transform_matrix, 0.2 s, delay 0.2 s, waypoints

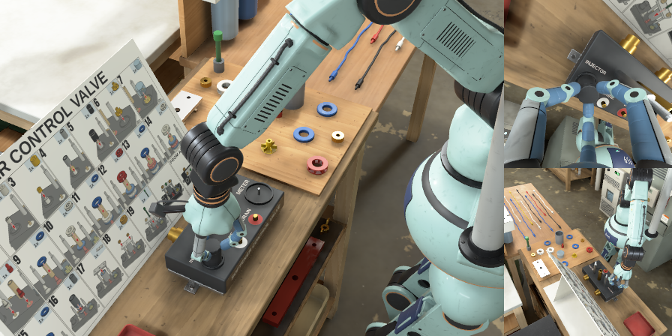R 357 382 97, 8 -7 -99, 5 -100 7, 28, tips 0 -21 145, 19 11 147, -19 12 146. Base. Camera -49 1047 1067, 31 -63 -71, -89 -45 1
matrix: 0.996 0.048 0.078 0.357 0.054 -0.996 -0.071 0.382 0.074 0.075 -0.994 0.097; gripper: 0.028; thumb: 0.000 -0.021 0.145; index: 0.019 0.011 0.147; middle: -0.019 0.012 0.146
base: 0.000 0.000 0.000

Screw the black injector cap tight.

matrix: 0.946 -0.314 0.082 0.358 -0.308 -0.948 -0.077 0.381 0.102 0.047 -0.994 0.098; gripper: 0.014; thumb: 0.000 -0.011 0.142; index: 0.002 0.004 0.139; middle: -0.005 0.002 0.138
